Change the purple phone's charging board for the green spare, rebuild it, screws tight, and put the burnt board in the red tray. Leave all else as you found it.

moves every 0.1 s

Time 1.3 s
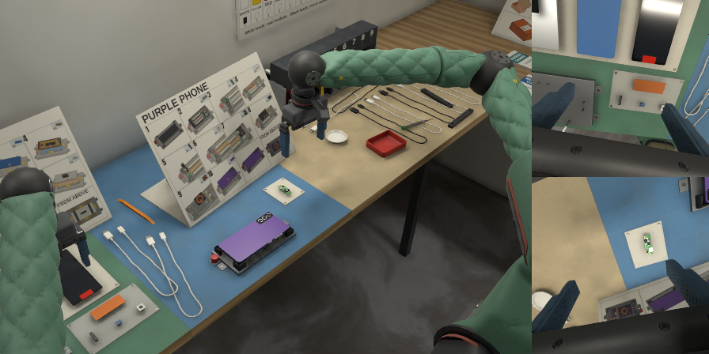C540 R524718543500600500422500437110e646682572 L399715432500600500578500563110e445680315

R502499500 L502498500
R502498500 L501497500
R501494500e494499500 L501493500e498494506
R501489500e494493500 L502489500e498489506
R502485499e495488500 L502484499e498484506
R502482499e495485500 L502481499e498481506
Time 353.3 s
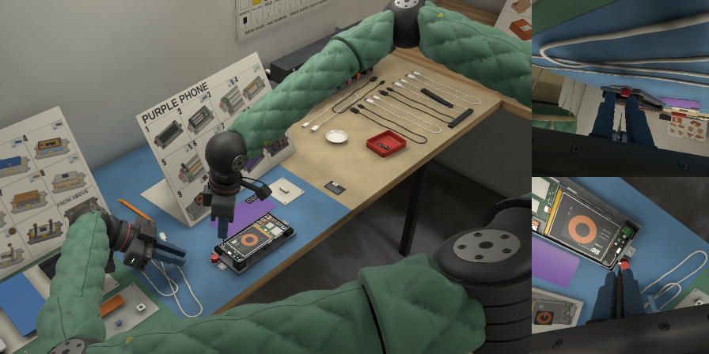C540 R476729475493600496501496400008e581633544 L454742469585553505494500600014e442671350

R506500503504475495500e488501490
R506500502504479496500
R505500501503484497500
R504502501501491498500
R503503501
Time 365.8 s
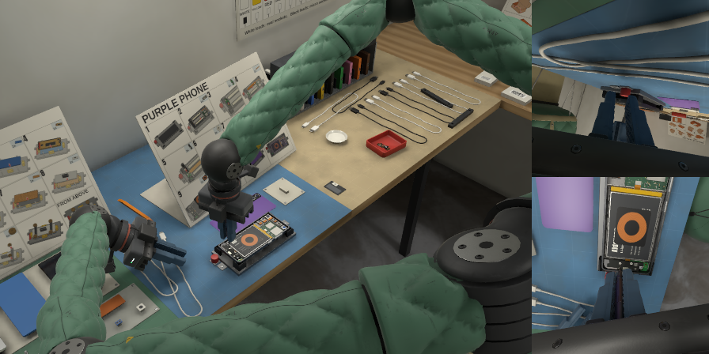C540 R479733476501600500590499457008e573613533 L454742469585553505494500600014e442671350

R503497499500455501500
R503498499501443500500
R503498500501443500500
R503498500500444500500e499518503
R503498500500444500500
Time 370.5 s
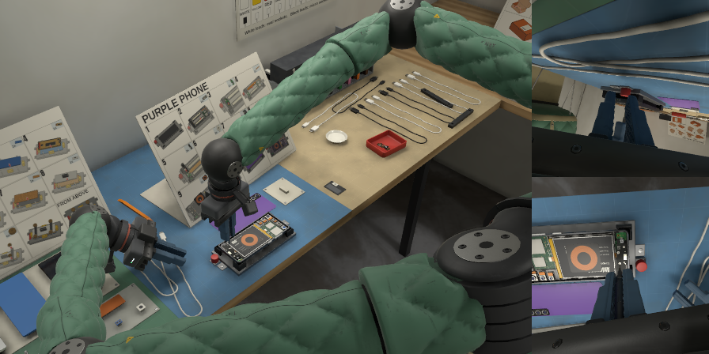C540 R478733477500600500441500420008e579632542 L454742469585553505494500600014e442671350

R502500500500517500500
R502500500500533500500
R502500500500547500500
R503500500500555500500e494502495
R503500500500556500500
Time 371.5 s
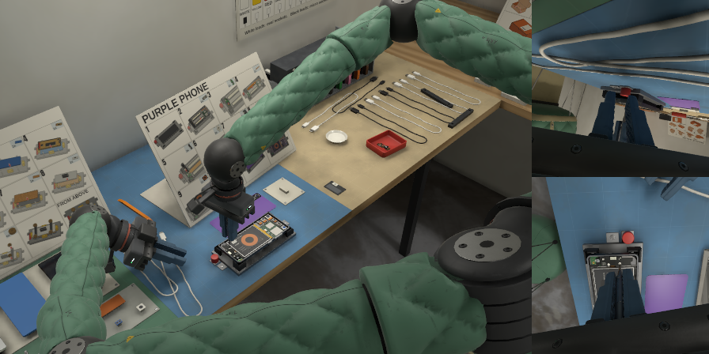C540 R480733478500600500424500565008e578628541 L454742469585553505494500600014e442671350

R502500498500556500500e492500493
R502500498500556500500
R501500498500557501500
R501500498500557500500
R501500498500556500500e492498492
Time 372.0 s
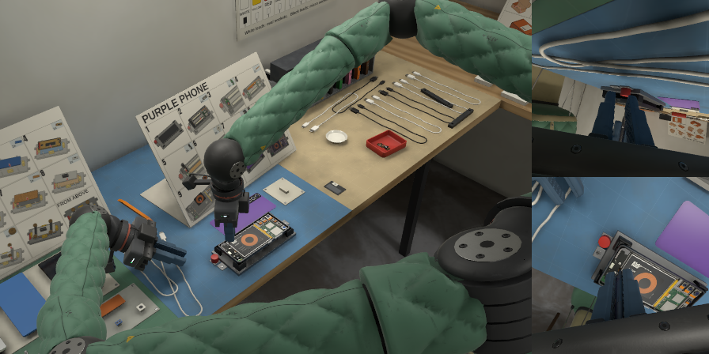C540 R480733477500600500515500599008e577625540 L454742469585553505494500600014e442671350

R501500498500556501500
R500500498501557501500
R500500499500556500500
R500500499500557500500
R500500499500557501500
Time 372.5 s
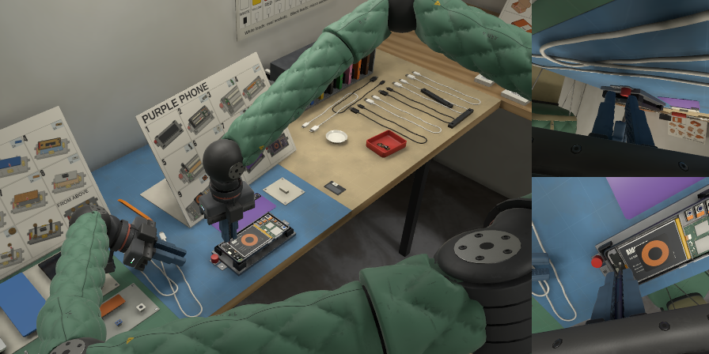C540 R479733476500600500592500539008e576620537 L454742469585553505494500600014e442672350

R500500499501555500500e492495491
R500500500500556500500
R500500500500552500500
R501500500500534500500
R501500500500514500500
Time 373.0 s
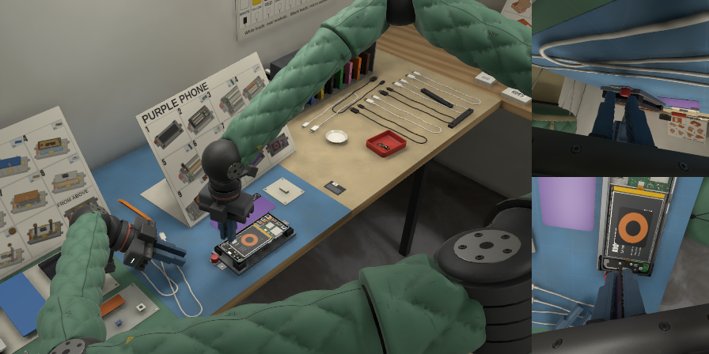C540 R479733476500600500589500455008e574615534 L454742469585553505494500600014e442671350

hold
hold
hold
R502498500
R502497500501496501500
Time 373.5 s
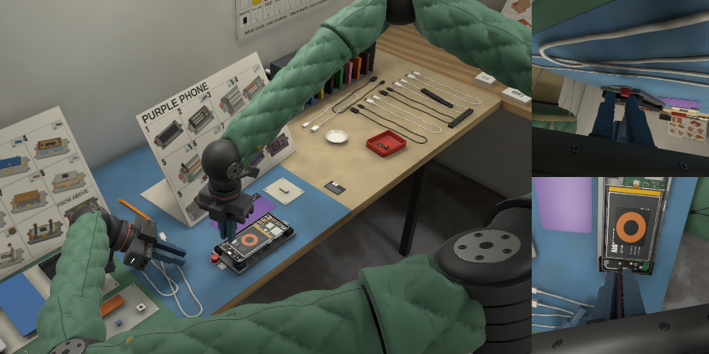C540 R479733476500600500588500453008e574615534 L454742469585553505494500600014e442671350

R502497499501476500500
R502497499500454500500
R503498500500444500500
R503498501500444500500e500518504
R503498500500443500500
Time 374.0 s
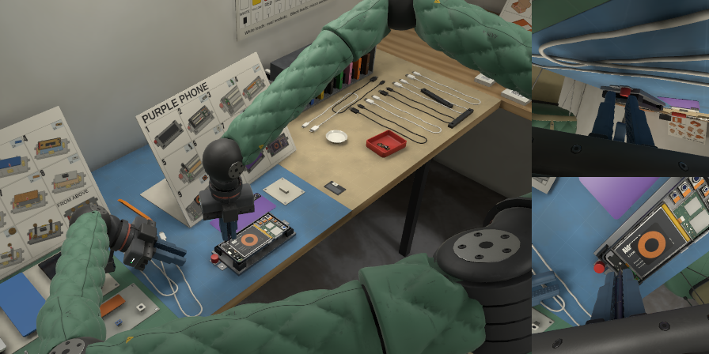C540 R479732477500600500594500533008e575619537 L454742469584553505494500600014e442671350

R503499499500443500500
R502499500500444500500e499516502
R502498501500443501500
R502498501500443501500
R503499501500444500500
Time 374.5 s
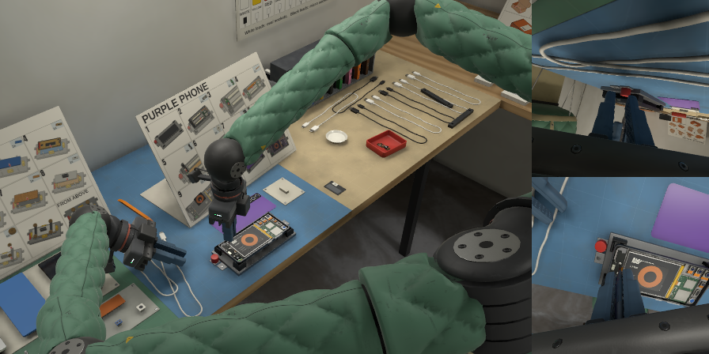C540 R480733477500600500522500598008e577624539 L454742469585553505494500600014e442671350

R501498501500444500500e498514500
R501498501500443500500
R501499501500444500500
R501499501500444500500
R501499501500444500500e496512498
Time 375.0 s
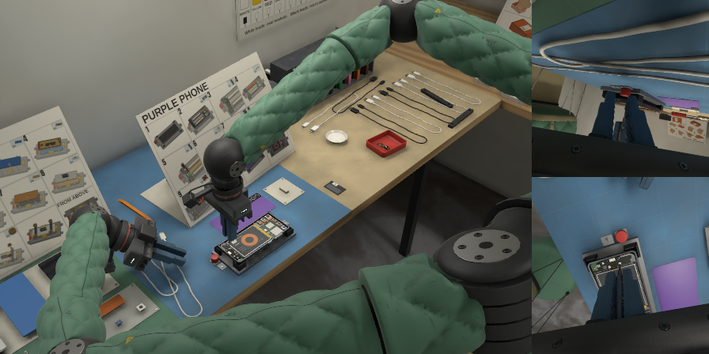C540 R479733477500600500429500570008e578628541 L454742469585553505494500600014e442671350

R500498500500443500500
R500498500500443500500
R500498500500443500500
R500498501500442500500e497510498
R500499500500443500500
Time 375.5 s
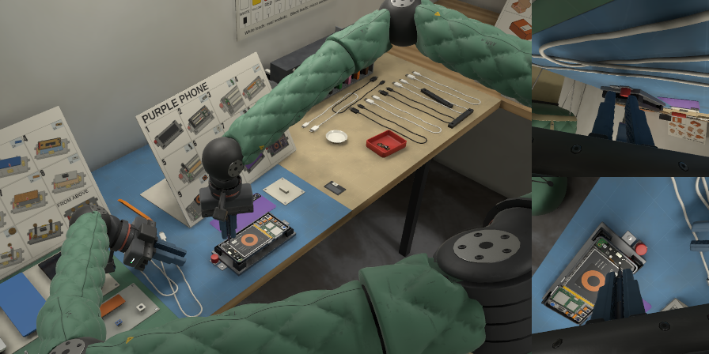C540 R479733478500600500403500475008e579631541 L454742469585553505494500600014e442671350

R500498499500443500500
R501498499500443500500
R501498499500443500500e497510498
R501499499500443500500
R501499498500444500500
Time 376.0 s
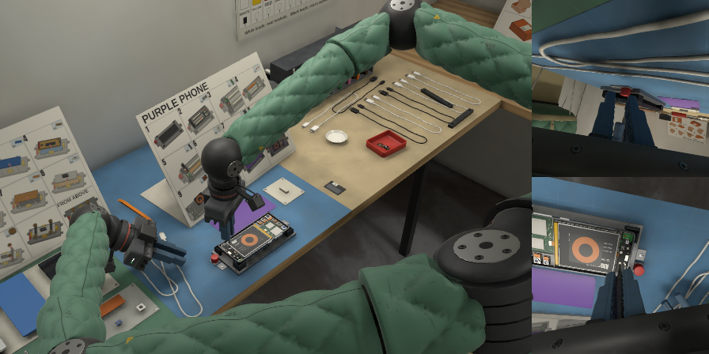C540 R478733477500600500471500404008e579633542 L454742469585553505494500600014e442671350

R501499498500444500500e496510497
R501498499500446500500
R501498499500461500500
R502499499500483501500
hold
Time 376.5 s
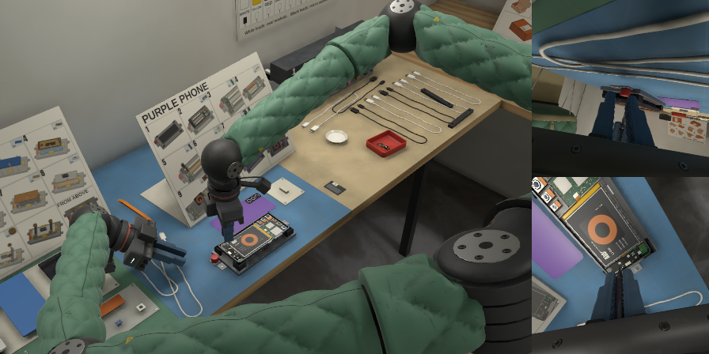C540 R478733477500600500534500406008e579635542 L454742469585553505494500600014e442671350

R501498500500500500500
hold
hold
R502499500
hold
R502500500500507500500
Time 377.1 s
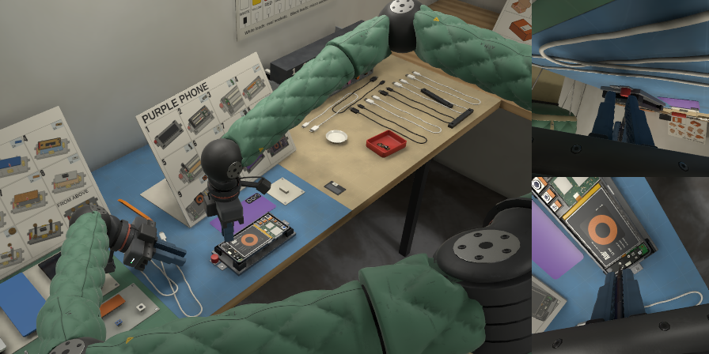C540 R478733477500600500533500406008e579635542 L454742469585553505494500600014e442671350

R501500500500516500500
R501500500500527501500
R501500500500535501500e494502495
R502499501500539500500
R502499501500539500500
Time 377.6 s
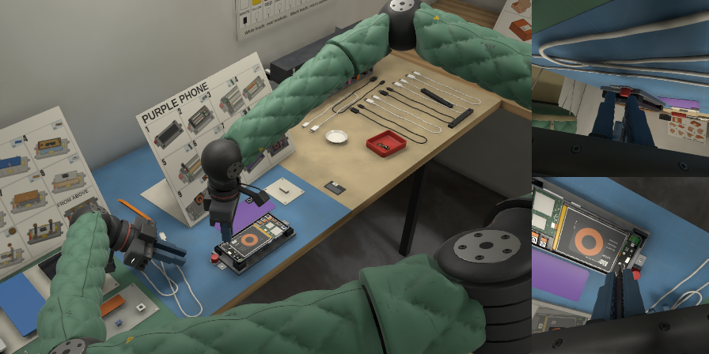C540 R478733477500600500478500402008e579634542 L454742469585553505494500600014e442672350

R502499501500539500500
R502499501500536500500
R502499500500523500500
hold
hold
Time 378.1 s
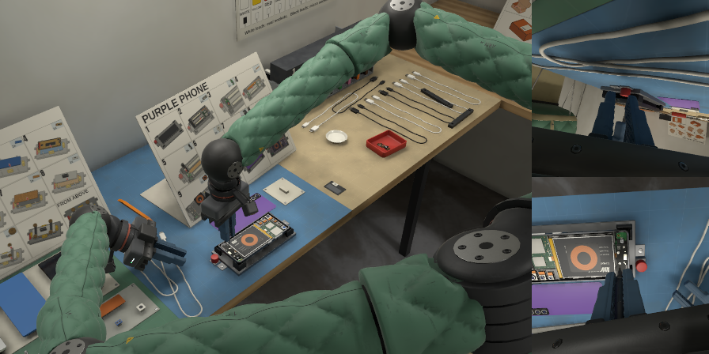C540 R478733477500600500441500419008e579633542 L454742469585553505494500600014e442672350

R502499500500500500500
hold
R502499500500501500500
R502500500500508500500
R502500500500517500500
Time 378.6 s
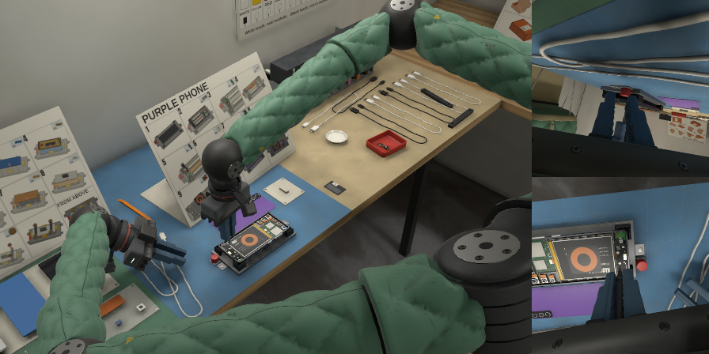C540 R478733477500600500435500424008e579633542 L454742469585553505494500600014e442672350

R502500500500533500500
R502500500500547500500e494502495
R503500500500555500500
R503500500500557500500
R503500500500557501500
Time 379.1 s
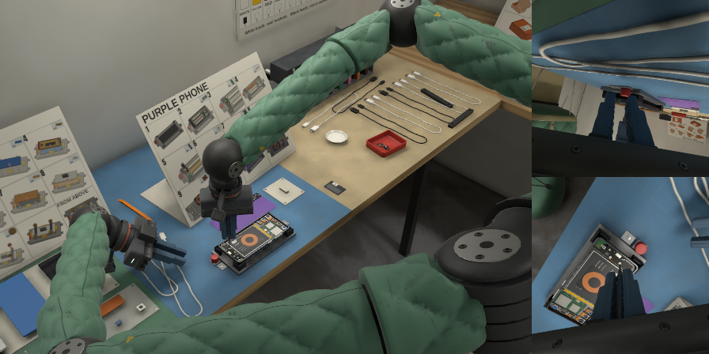C540 R479733478500600500400500500008e579631541 L454742469585553505494500600014e442671350

R503500499500557501500e494501495
R503500499500556500500
R502500499500557500500
R502500499500556500500
R502500498500556501500e495499495
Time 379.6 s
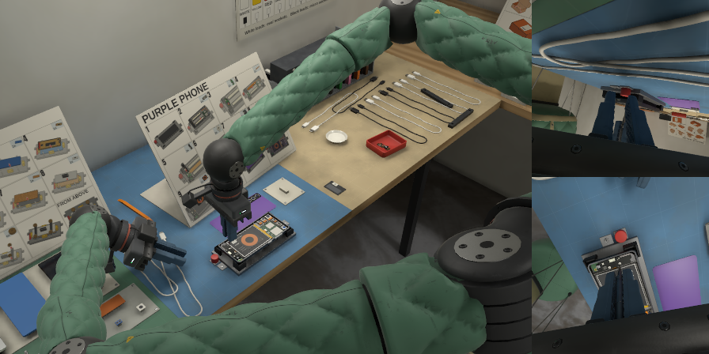C540 R480733477501600500447500585008e578629541 L454742469585553505494500600014e442671350

R502500498500557501500
R502500498500557501500
R501500498500555500500
R501500498500557500500
R501500498500557500500e491499492
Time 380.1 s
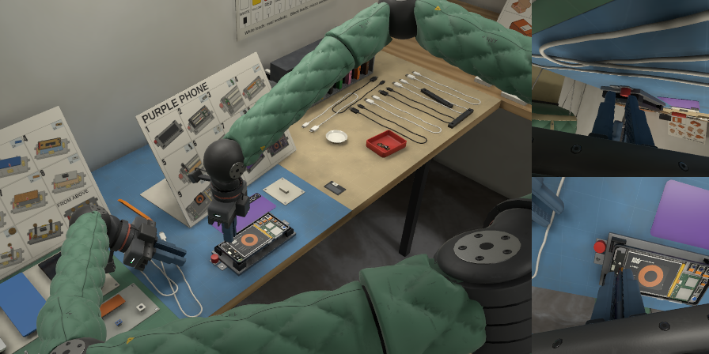C540 R480733477500600500544500590008e577626540 L454742469585553505494500600014e442672350

R500500498500557501500
R500500499500556500500
R500500499500557500500
R500500499500556500500e492497492
R500500499501557500500
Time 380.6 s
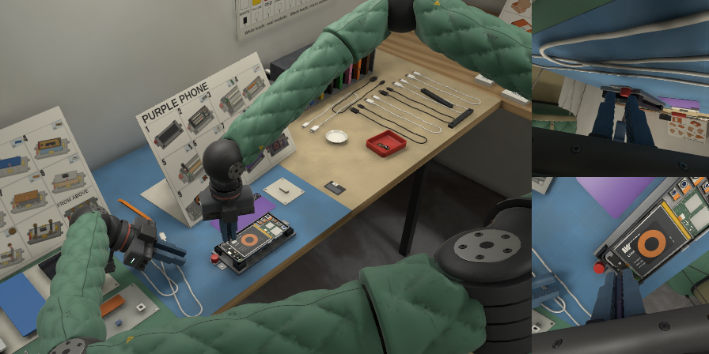C540 R479733476500600499598500521008e576621537 L454742469585553505494500600014e442671350

R500500500501556500500
R500500500501553500500
R501500500500534501500
R501500500500514501500
hold
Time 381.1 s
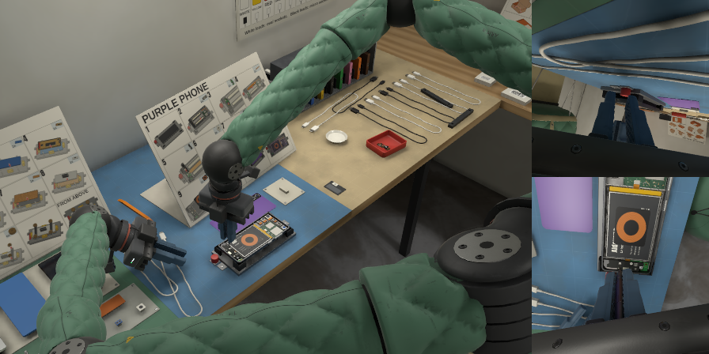C540 R479733476500600500588500453008e574617535 L454742469585553505494500600014e442671350

hold
hold
R502498500
R502497500500496500500
R502497500500476500500
R502497499500455500500
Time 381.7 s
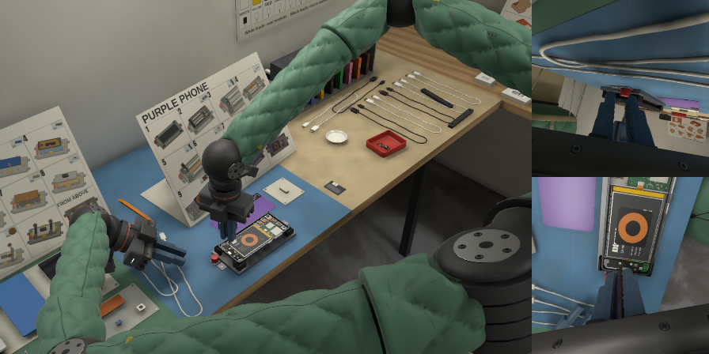C540 R479733476500600500593500464008e575617536 L454742469585553505494500600014e442671350

R503497499500444500500
R503498499500443500500e499516502
R503499500500443500500
R502498500500444500500
R502498501500444501500
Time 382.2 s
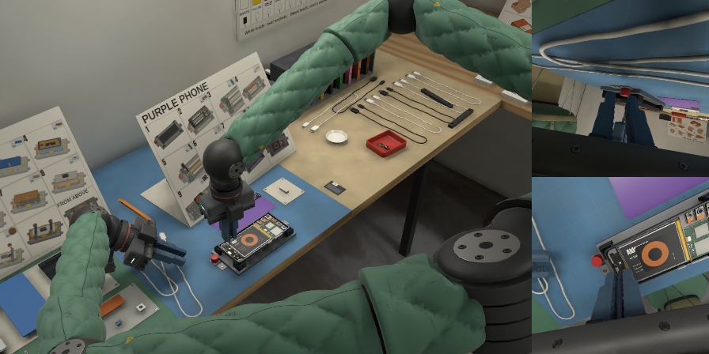C540 R479733476501600500580500560008e576623538 L454742469585553505494500600014e442671350

R503499501500443501500
R503499501500443500500e499513501
R502498501500444500500
R501498501500443500500
R501499501500443500500
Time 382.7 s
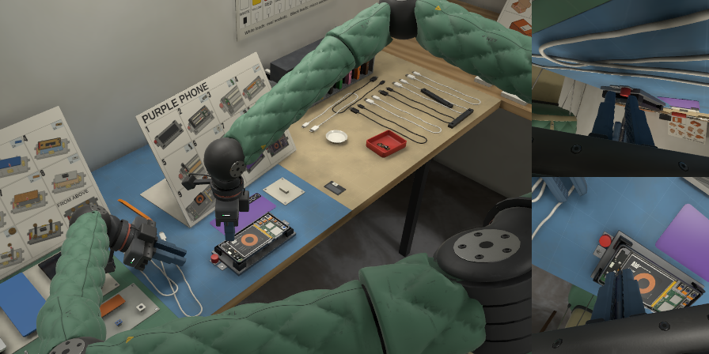C540 R480733477500600500491500600008e578627540 L454742469585553505494500600014e442671350

R501499501500444500500e496512498
R501498501500444501500
R500498500500444501500
R500499500500443500500
R500498501500443500500
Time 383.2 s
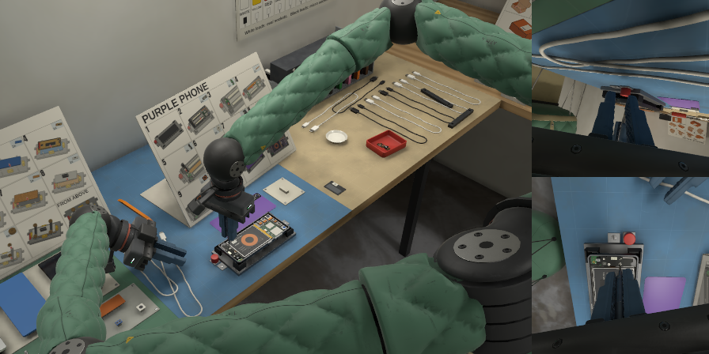C540 R479733477500600500410500544008e579630541 L454742469585553505494500600014e442671350

R501498501500444500500e497509498
R501499500500443500500
R500498499500443500500
R500498499500444500500
R500498499500444500500
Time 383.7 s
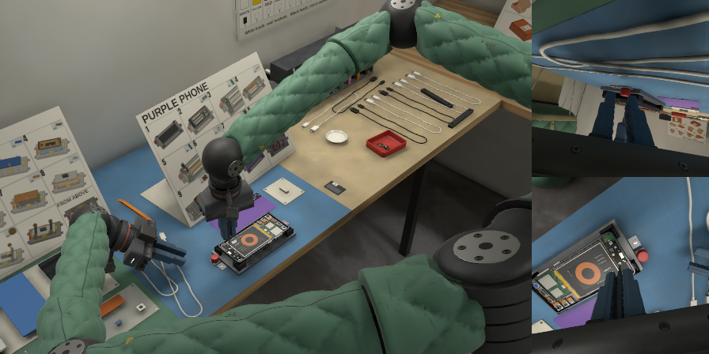C540 R479733477500600500415500448008e579633542 L454742469585553505494500600014e442672350

R501499499501443500500e496509497
R501499499501444500500
R501498499500444500500
R501499498500443500500e496510497
R501498499500444500500
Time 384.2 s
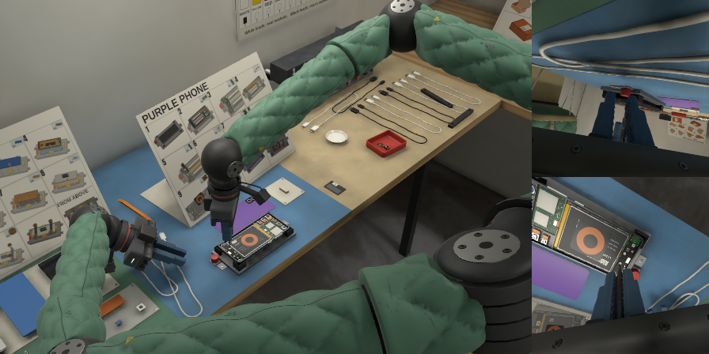C540 R478733477500600500500500400008e579635542 L454742469585553505494500600014e442671350

R501498498500461500500
R501498499500483500500
hold
hold
R502499500
R502500500
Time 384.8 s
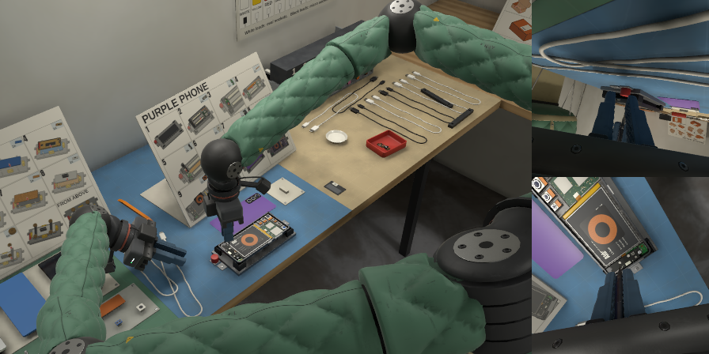C540 R478733477500600500533500406008e579635542 L454742469585553505494500600014e442671350

R502500500500507500500
R501500500500516500500
R501500501500527501500e495504496
R501499501500535501500
R502500501500538500500
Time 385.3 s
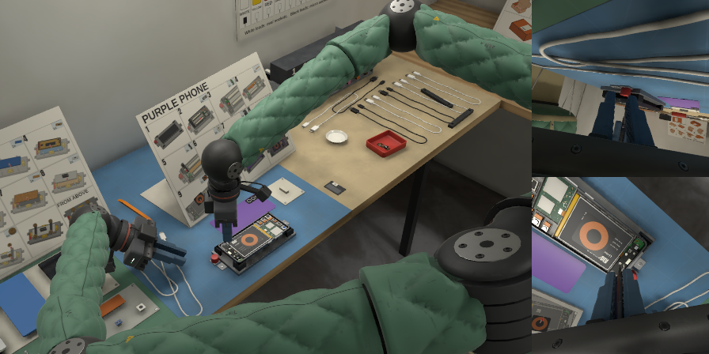C540 R478733477500600500499500400008e579634542 L454742469585553505494500600014e442671350

R502499501500538500500
R502499501500538500500
R502499501500537500500e495504496
R502499500500523500500
R502499500500510501500
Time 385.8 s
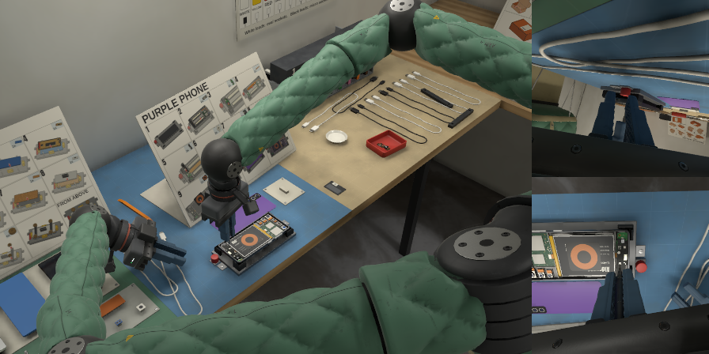C540 R478733477500600500442500418008e579634542 L454742469585553505494500600014e442671350

hold
R502499500500500500500
hold
hold
R502499500500507500500
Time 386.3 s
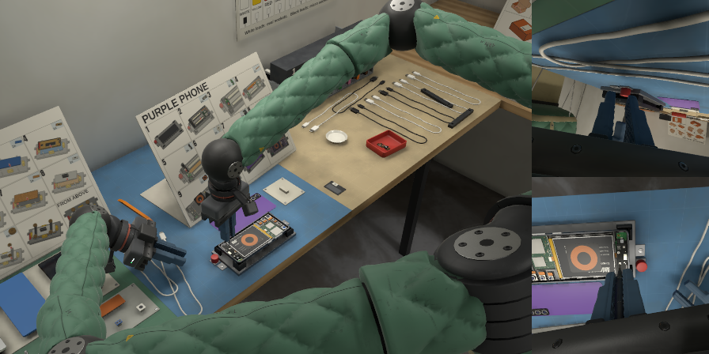C540 R478733477500600500441500419008e579634542 L454742469585553505494500600014e442671350

R502500500500516500500
R502500500500531500500
R503500500500546500500e496501496
R503500500500554500500
R503500500500557500500
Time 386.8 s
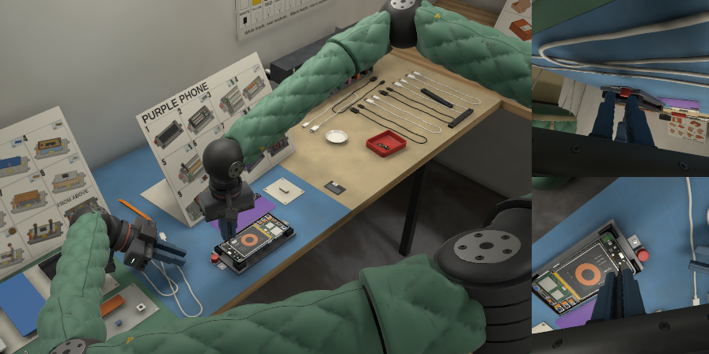C540 R479733478500600500405500469008e579632542 L454742469584553505494500600014e442672350

R503500499500557500500
R503500499500557500500
R503500499500556500500e495502496
R503500499500557501500
R502500499500556501500
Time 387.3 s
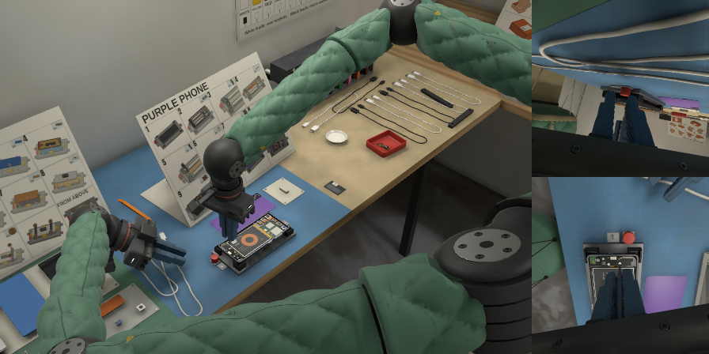C540 R479733478500600500422500563008e579630541 L454742469585553505494500600014e442671350

R502500498500557500500e495500495
R502500498500556500500
R502500498500557500500
R501500498500557500500
R501500498500556500500
